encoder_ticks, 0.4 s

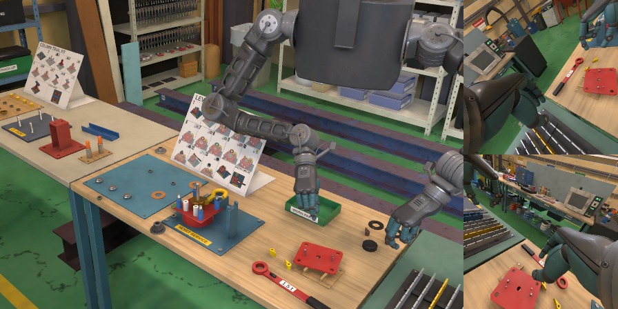R joints 19 30 -69 119 -8 -66 79, 389 25 179, 9 30 -95, 99 7 12, 17, tips 15 24 124, 15 69 125, 7 43 74, -10 40 66. L joints 46 71 -72 111 74 -37 -8, 474 265 216, -1 0 -100, -70 72 1, 26, tips 15 -26 124, 23 -67 125, 6 -67 125, -10 -40 66. Torso joints 604. Base. Camera 1519 230 947, -82 -34 -46, -39 92 2
2266,2391,1267,3397,1956,1292,2948,17,15,24,124,15,69,125,7,43,74,-10,40,66,2569,2855,1233,3307,2889,1632,1953,26,15,-26,124,23,-67,125,6,-67,125,-10,-40,66,604,0,0,2048

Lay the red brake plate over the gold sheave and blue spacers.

2266,2389,1267,3395,1955,1291,2948,17,15,24,124,15,69,125,7,43,74,-10,40,66,2569,2856,1234,3306,2890,1631,1953,26,15,-26,124,23,-67,125,6,-67,125,-10,-40,66,604,0,0,1964
